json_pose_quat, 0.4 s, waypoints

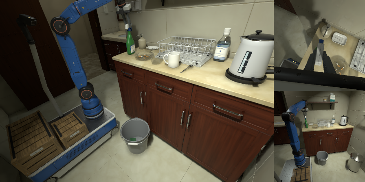R 772 -235 1099, 35 11 -93, 30 -95 0, 24. Camera -84 -1195 1241, 56 62 -55, 70 -71 -9
{"arm": {"position": [0.772, -0.235, 1.099], "rotation": [0.026, -0.971, -0.150, -0.182], "gripper": 0.024}}

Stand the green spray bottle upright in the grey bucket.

{"arm": {"position": [0.767, -0.236, 1.130], "rotation": [0.025, -0.971, -0.153, -0.184], "gripper": 0.014}}
